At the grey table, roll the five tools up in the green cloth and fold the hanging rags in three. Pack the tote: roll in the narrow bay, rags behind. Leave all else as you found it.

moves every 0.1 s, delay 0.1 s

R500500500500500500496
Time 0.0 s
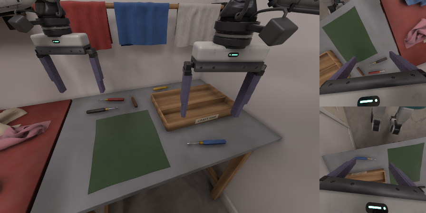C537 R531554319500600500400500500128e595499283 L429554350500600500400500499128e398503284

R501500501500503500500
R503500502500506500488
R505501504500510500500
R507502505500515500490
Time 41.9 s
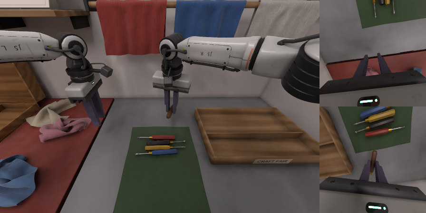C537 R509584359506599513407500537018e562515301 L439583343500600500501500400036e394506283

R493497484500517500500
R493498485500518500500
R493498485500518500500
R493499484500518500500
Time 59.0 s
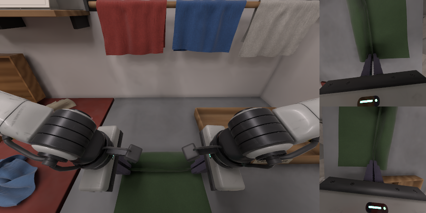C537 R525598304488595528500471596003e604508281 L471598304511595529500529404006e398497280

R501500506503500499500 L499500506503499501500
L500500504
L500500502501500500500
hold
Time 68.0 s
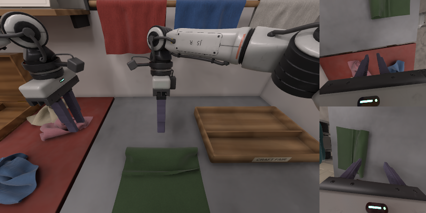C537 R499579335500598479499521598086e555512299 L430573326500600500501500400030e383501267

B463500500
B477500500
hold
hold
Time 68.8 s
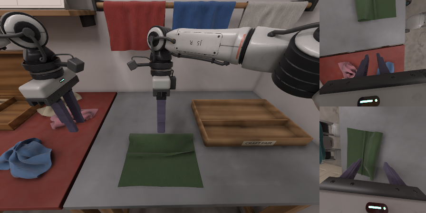C537 R498579335500598479499521598086e555512300 L430573326500600500501500400030e383501268

R500509496504500500497
R500517491509500500500
R500520491510500500500
R500521493508500500500
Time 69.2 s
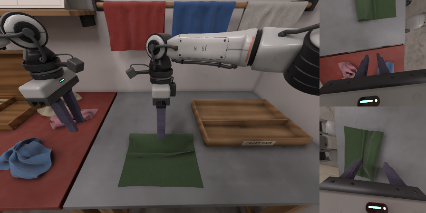C537 R498584333501599488499512599086e559511299 L430573326500600500501500400030e382501268

R500523495506500501500
R500523497505500501497
R500523498504500500500
R500522499504500500500
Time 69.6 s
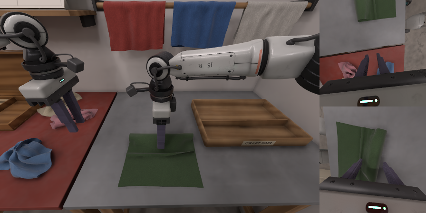C537 R498594331500600497499503600080e564512299 L430573326500600500501500400030e382501268

R500514499
hold
hold
R500500500500500500497
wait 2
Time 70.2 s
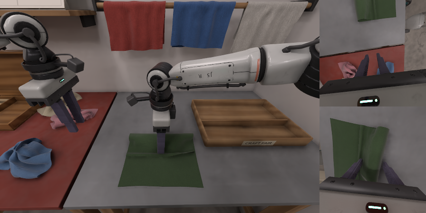C537 R498599330500600500499500600080e565513300 L430573326500600500501500400030e382501268

R500500500500500500497
hold
R500500499500500500497
hold
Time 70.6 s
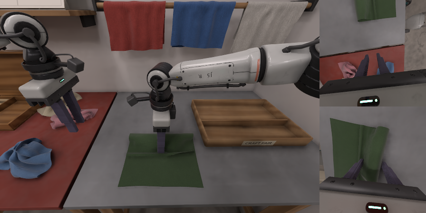C537 R498599330500600500499500600071e565513300 L430573326500600500501500400030e382501268

R499500499500500500497
R499500498
R500500498500500500497
hold
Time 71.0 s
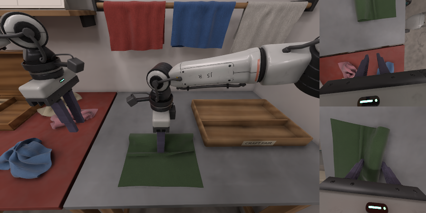C537 R498599330500600500499500600065e565513300 L430573326500600500501500400030e382501268

R500500500500500500497
hold
R500500500500500500497
hold
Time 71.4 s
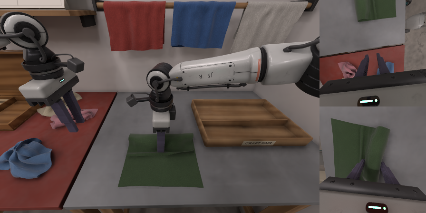C537 R498599330500600500499500600059e565513300 L430573326500600500501500400030e382501268

R500500500500500500497
hold
R500500500500500500497
hold
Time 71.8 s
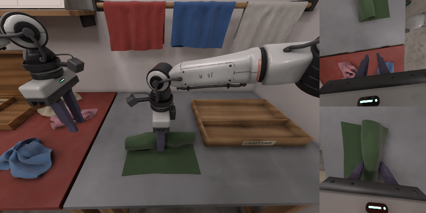C537 R498599330500600500499500600056e565513300 L430573326500600500501500400030e382501268

R500500500500500500497
hold
hold
R500500500500500500497
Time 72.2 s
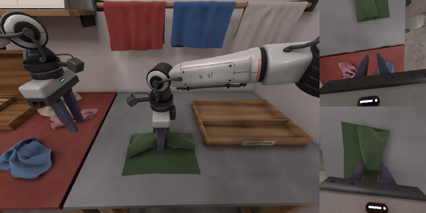C537 R498599330500600500499500600051e565513300 L430573326500600500501500400030e382501268

R500500499
hold
hold
hold
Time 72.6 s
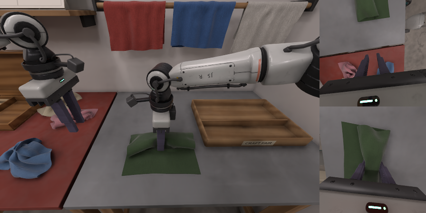C537 R498599329500600500499500600048e565513300 L430573326500600500501500400030e382501268

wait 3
L502500497501504500500
L504500494503508500504
L507501491505512500500
L510502489506515501509
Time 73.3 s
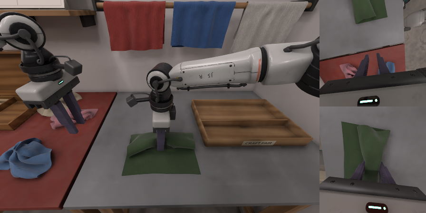C537 R498599329500600500499500600048e565513300 L431573324500600503492503400030e381502267

L512502488506517501500
L513502488506517502504
L514504489506516502500
L516504489506516502505
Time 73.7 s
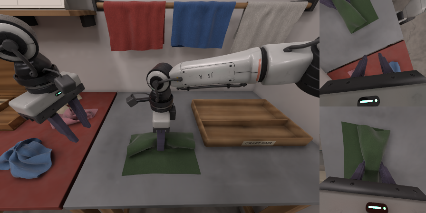C537 R498599329500600500499500600048e565513300 L437574318499599514465513407043e378503263

L517504490506516502500e501496498
L517504490506516503505
L518505490506516504500
L519505491505516504506
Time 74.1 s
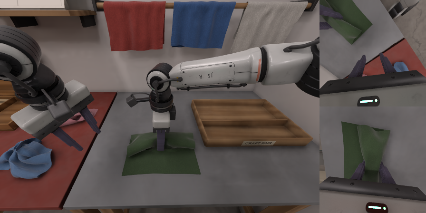C537 R498599329500600500499500600048e565513300 L444576315499597523445519419053e379501263

L519505491505516504500
L520505492506516504507
L520505492506516504500
L521506492505516505509e516489509
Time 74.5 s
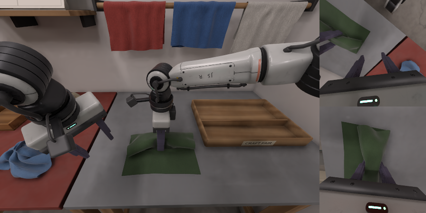C537 R498599329500600500499500600048e565513300 L453578311499595532426521436066e383499266

L522506492506516506500e521487512
L523506493506515506510e523488514
L524507493506515506500e526488515
L525508493506515506509e531488516
